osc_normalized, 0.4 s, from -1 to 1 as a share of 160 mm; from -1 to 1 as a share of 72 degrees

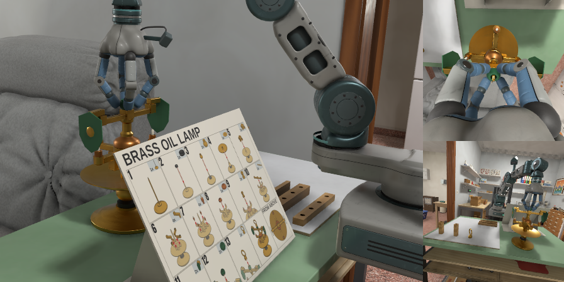R 622 226 274, 0 0 -100, 65 76 0, 25, tips 0 -22 157, 22 0 157, 0 23 157, -22 0 157. Base. Camera -136 1074 498, 52 -81 -26, -84 -55 4

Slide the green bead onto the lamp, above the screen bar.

[0.000, 0.000, 0.000, 0.000, 0.000, 0.000, 0.64, 0.000, -0.052, 0.018, 0.077, 0.000, 0.030, 0.000, 0.083, 0.032, -0.071, 0.000, 0.025, 0.000, 0.000, 0.000]
